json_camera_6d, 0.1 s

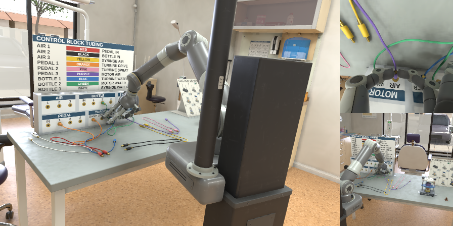R -273 27 1450, -34 76 56, -74 16 -66, 5, tips 0 -16 158, 30 126 156, 0 12 161, -30 120 161. Base. Camera 1283, 10 -97 -24
{"arm": {"position": [-0.273, 0.027, 1.450], "rotation": [0.587, 0.634, -0.503, -0.736, 0.158, -0.658], "gripper": 0.005, "thumb": [0.000, -0.016, 0.158], "index": [0.030, 0.126, 0.156], "middle": [0.000, 0.012, 0.161], "ring": [-0.030, 0.120, 0.161]}, "base": [0.000, 0.000, 0.000]}

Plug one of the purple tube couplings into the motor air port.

{"arm": {"position": [-0.277, 0.026, 1.453], "rotation": [0.594, 0.634, -0.495, -0.730, 0.167, -0.663], "gripper": 0.000, "thumb": [0.000, 0.000, 0.148], "index": [0.030, 0.128, 0.154], "middle": [0.000, -0.015, 0.142], "ring": [-0.030, 0.124, 0.157]}, "base": [0.000, 0.000, 0.000]}
